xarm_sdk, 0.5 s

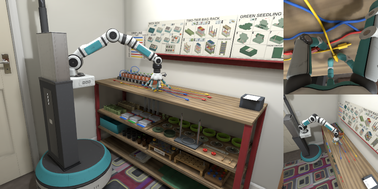R 597 -380 795, 3 1 -100, -91 -41 -3, 40, tips 0 -28 133, 113 -37 129, 16 22 132, -17 22 133, -113 -37 129. Base. Camera -622 -1312 1173, 71 65 -27, 68 -74 2
arm.set_servo_cartesian([597.3, -380.0, 794.9, -178.1, -0.3, -65.5])
arm.set_gripper_position(215)
arm.move_thumb(0.0, -28.1, 132.9)
arm.move_index(113.1, -36.9, 128.9)
arm.move_middle(16.4, 22.3, 132.3)
arm.move_ring(-16.9, 22.4, 132.7)
arm.move_little(-113.3, -36.5, 128.7)
base.move(0.0, 0.0, 0.0)

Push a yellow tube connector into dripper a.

arm.set_servo_cartesian([598.6, -379.8, 788.7, -178.1, -0.4, -65.9])
arm.set_gripper_position(171)
arm.move_thumb(0.0, -23.1, 132.9)
arm.move_index(113.7, -37.4, 128.2)
arm.move_middle(13.4, 18.3, 132.3)
arm.move_ring(-12.9, 18.4, 132.7)
arm.move_little(-114.2, -37.0, 128.0)
base.move(0.0, -0.1, 0.0)
